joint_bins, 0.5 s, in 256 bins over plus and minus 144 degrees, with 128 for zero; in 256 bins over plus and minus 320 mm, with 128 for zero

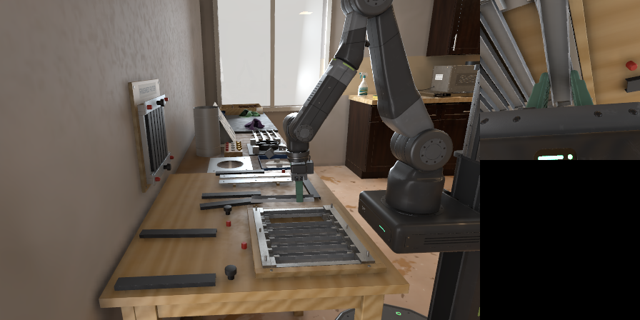R joints -1 33 115 1 36 10, 389 -58 74, -6 1 -100, -17 -99 0, 29. Torso joints 459. Base. Camera 591 824 464, -2 -96 -29, -100 3 -3

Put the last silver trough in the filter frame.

122 128 135 128 121 126 0 128 128 128 128
